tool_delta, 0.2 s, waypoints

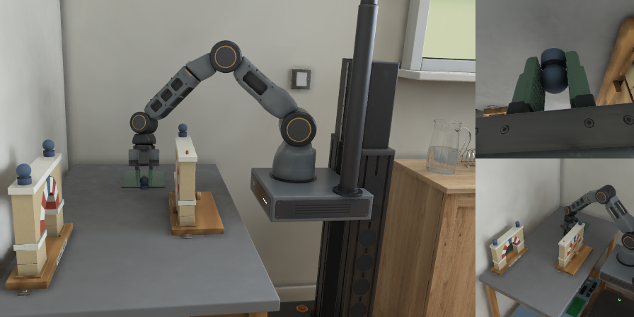R -280 455 1392, 5 97 -26, 99 0 17, 26. Base. Camera 510, 1 25 97, 100 -5 0

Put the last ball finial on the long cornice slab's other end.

R367490423501500500475 B500500500
